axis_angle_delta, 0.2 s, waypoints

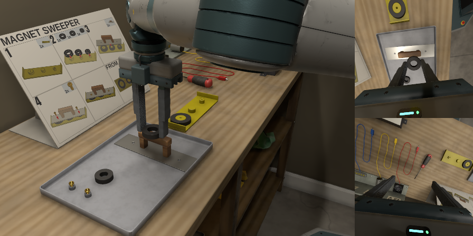R 694 -288 254, 0 0 -100, 0 100 0, 128. L 604 271 90, 0 1 -100, -98 18 0, 48. Camera 338 875 473, 28 -83 -48, -95 -32 0

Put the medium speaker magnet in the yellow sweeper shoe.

right position: 0.0 0.0 0.0; rotation: 0.58 -0.81 -0.07 0.1
left position: -0.5 -9.1 0.1; rotation: -0.98 0.15 -0.11 0.5; gripper: 3.8
